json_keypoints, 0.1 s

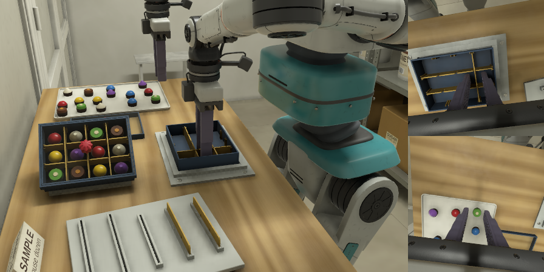R 323 -334 87, 0 0 -100, 14 99 0, 37. L 340 45 32, 0 0 -100, 15 99 0, 28. Base. Camera 647 807 475, -33 -83 -45, -93 37 0
{"right": {"points": [323.7, -333.3, 207.2, 319.3, -361.9, 87.3, 327.5, -305.2, 87.2]}, "left": {"points": [340.2, 45.2, 151.8, 343.8, 68.6, 31.8, 336.5, 21.3, 31.9]}, "base": [0.0, 0.0, 0.000]}

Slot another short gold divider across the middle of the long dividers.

{"right": {"points": [323.6, -333.3, 207.4, 319.3, -361.9, 87.5, 327.5, -305.2, 87.4]}, "left": {"points": [340.0, 45.2, 158.8, 343.8, 68.6, 38.8, 336.5, 21.3, 38.9]}, "base": [-0.2, 0.0, 0.000]}
